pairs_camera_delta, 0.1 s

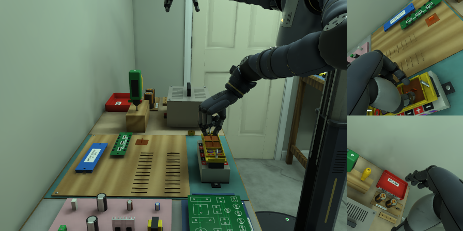R 35 -422 1104, 0 94 35, -100 -3 6, 96, tips 15 -12 123, 21 106 124, 4 106 125, -13 107 122, -28 104 102. L 111 49 844, -1 94 35, 99 -2 10, 6, tips 15 -32 124, 16 -61 126, 6 -45 72, -10 -40 66, -22 -40 58. Base. Camera 430, 1 -94 -35

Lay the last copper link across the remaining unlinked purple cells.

R: position x=+0 y=+0 z=+0 | L: position x=-25 y=-16 z=+7 rotation rx=+0.0 ry=+0.9 rz=+0.4 grip=+1 thumb thumb_x=+0 thumb_y=+1 thumb_z=+0 index index_x=+0 index_y=-1 index_z=+0 middle middle_x=+0 middle_y=+1 middle_z=+1 ring ring_x=+0 ring_y=+0 ring_z=+1 little little_x=+1 little_y=+0 little_z=+1 | base forward=+0 left=+0 turn_left=+0.0
